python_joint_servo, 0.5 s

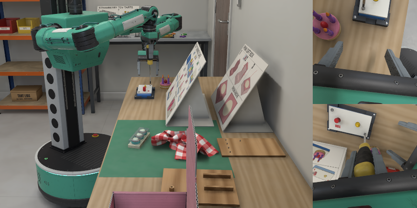R joints 96 13 -79 92 96 -103 -158, 542 34 187, 0 -1 -100, -85 52 -1, 29. L joints 94 52 -97 133 74 -59 31, 473 107 68, 28 -41 -87, -82 -58 1, 86. Torso joints 468. Base. Camera 1679 -1422 582, -57 75 -34, 80 60 -1
right.servo_j([1.682, 0.222, -1.374, 1.614, 1.684, -1.794, -2.750])
right.gripper.move(0.029)
left.servo_j([1.636, 0.902, -1.701, 2.318, 1.288, -1.025, 0.541])
left.gripper.move(0.086)
torso.move(0.468)
base.move(0.000, 0.000, 0.000)

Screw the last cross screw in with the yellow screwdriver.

right.servo_j([1.678, 0.227, -1.394, 1.623, 1.681, -1.772, -2.746])
right.gripper.move(0.001)
left.servo_j([1.637, 0.902, -1.701, 2.317, 1.289, -1.025, 0.540])
